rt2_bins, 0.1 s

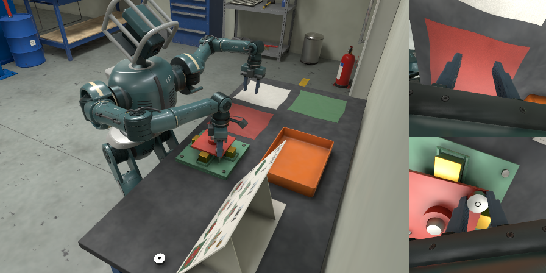R 404 82 81, 2 -2 -100, 76 -65 3, 29. L 182 506 112, 3 -7 -100, 94 34 0, 50. Base. Camera 1071 -571 819, -61 53 -58, 66 75 -1

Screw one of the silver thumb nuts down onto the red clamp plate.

0 128 128 128 129 129 197 194 128 128 128 128 128 128 139 128 128 128
